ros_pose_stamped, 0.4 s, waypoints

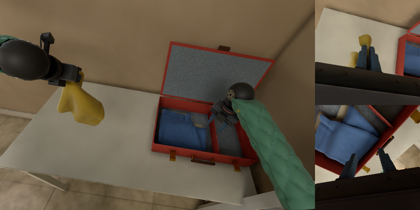R 805 -525 257, 0 0 -100, -49 -87 0, 50. L 682 68 426, 65 13 -74, 19 -98 0, 6. Base. Camera 357 -304 799, 64 10 -76, 30 -95 12
right_pose: {position: {x: 0.8050, y: -0.5253, z: 0.2572}, orientation: {x: 0.967, y: -0.256, z: -0.001, w: 0.001}}
right_gripper: {position: 0.0497}
left_pose: {position: {x: 0.6816, y: 0.0682, z: 0.4258}, orientation: {x: -0.930, y: -0.089, z: -0.356, w: 0.035}}
left_gripper: {position: 0.0055}
base: {forward: 0.0000, left: 0.0000, turn_left: 0.000}

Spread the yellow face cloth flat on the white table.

right_pose: {position: {x: 0.8050, y: -0.5252, z: 0.2573}, orientation: {x: 0.967, y: -0.256, z: -0.001, w: 0.001}}
left_pose: {position: {x: 0.6815, y: 0.0683, z: 0.4259}, orientation: {x: -0.930, y: -0.089, z: -0.356, w: 0.035}}
left_gripper: {position: 0.0029}
